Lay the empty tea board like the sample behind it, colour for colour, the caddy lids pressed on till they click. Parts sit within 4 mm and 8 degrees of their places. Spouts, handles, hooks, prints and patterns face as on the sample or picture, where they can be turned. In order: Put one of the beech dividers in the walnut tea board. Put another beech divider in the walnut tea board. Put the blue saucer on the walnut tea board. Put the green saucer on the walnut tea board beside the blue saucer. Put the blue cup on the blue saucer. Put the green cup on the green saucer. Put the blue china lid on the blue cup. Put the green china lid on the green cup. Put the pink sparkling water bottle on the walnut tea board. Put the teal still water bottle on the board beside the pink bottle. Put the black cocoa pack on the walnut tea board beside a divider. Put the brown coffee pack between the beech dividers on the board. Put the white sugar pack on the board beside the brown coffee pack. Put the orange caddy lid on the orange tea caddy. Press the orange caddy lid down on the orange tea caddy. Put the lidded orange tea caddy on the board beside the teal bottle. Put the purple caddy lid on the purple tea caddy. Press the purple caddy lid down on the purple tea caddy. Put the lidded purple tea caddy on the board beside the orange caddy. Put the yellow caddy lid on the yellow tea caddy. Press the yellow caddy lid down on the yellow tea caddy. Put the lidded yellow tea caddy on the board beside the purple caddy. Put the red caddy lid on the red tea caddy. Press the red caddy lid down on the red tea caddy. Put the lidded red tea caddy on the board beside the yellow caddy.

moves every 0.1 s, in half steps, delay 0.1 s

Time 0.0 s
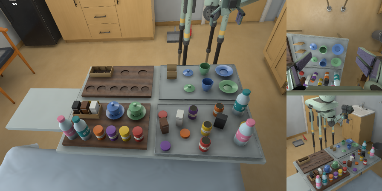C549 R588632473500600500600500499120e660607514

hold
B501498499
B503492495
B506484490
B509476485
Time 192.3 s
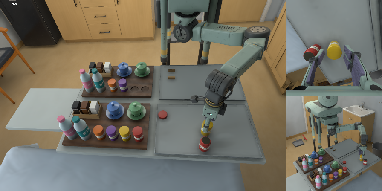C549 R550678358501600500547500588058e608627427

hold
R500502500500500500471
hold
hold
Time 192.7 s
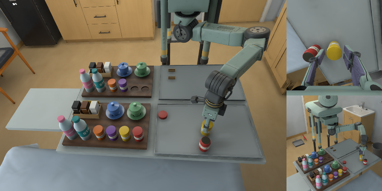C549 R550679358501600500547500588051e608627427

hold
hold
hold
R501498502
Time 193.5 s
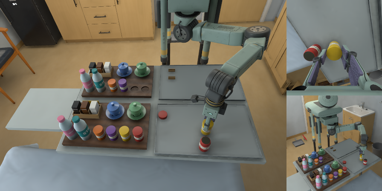C549 R551676358501600500547500588043e608625427

R500470500
R499478498
hold
hold
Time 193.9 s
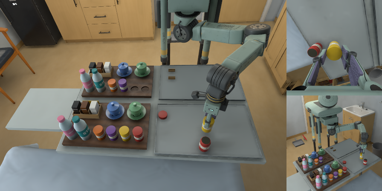C549 R550671358501600500547500588043e607623427

R500500500
hold
R500498500
R500488500
R498476501
R490464510
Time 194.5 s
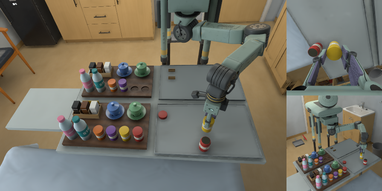C549 R550670358501600500547500588043e606622427

R477464520500502500500
R456476538500504500500
R436494555500506500500
R423500565500508500500
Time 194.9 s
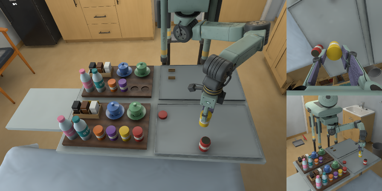C549 R544664364501600500548500587043e605619427

R418502571501508502500
R417502572503508500500
R417502569503508500500
R415502571501508502500
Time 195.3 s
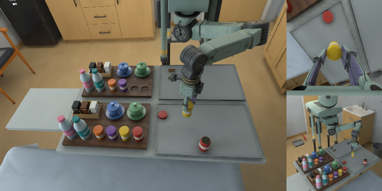C549 R526664378501600500554500584043e601616424

R418502571501508502500
R415502573501508502500
R415502571500508500500
R417502572500508500500
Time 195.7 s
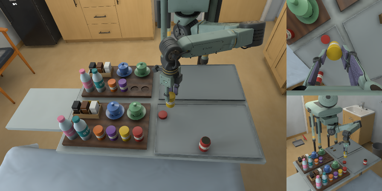C549 R509665393501600500558500581043e593613419

R417502572501508502500
R417502569501508502500
R417502569501508502500e426506461
R417502572501510502500e418520457
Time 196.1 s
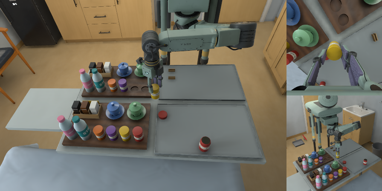C549 R491665408501600500563500578043e578611412

R418504571501508502500e414510465
R419502568500508500500
R425504563500508500500
R443516547501506502500
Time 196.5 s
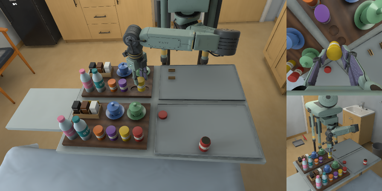C549 R474666423501600500568499573043e559610406

R466528531
R484532515501502502500
R494526505
R500516500
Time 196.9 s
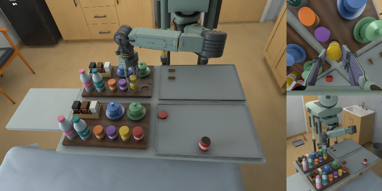C549 R467672429501600500570499572043e553612404

R502506499
R502502499
hold
hold
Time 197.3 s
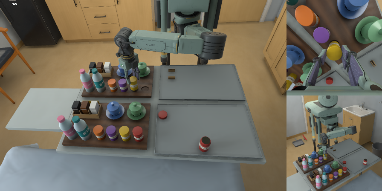C549 R467673429500600500570500572043e554613404

hold
R500510500
R500520503
R500524503
R500520500500500500510
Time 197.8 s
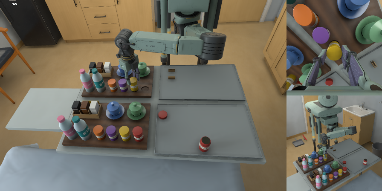C549 R467676429500600500570499572043e553614404

R500512500
hold
hold
R500498500
